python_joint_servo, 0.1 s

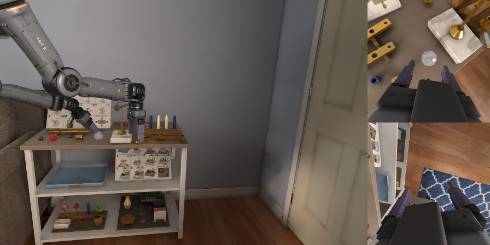R joints 25 -10 -21 60 -3 -86 26, 533 -34 879, 0 0 -100, 0 -100 0, 94. L joints -14 -3 12 91 5 -38 2, 440 361 814, 58 20 -79, 33 -94 0, 70. Torso joints 590. Base. Camera 51 -1058 1225, 58 78 -24, 81 -59 5
right.servo_j([0.430, -0.173, -0.365, 1.043, -0.045, -1.504, 0.447])
right.gripper.move(0.094)
left.servo_j([-0.249, -0.045, 0.210, 1.581, 0.089, -0.671, 0.043])
left.gripper.move(0.070)
torso.move(0.590)
base.move(0.000, 0.000, 0.000)

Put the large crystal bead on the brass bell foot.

left.servo_j([-0.224, -0.038, 0.213, 1.536, 0.085, -0.652, 0.046])
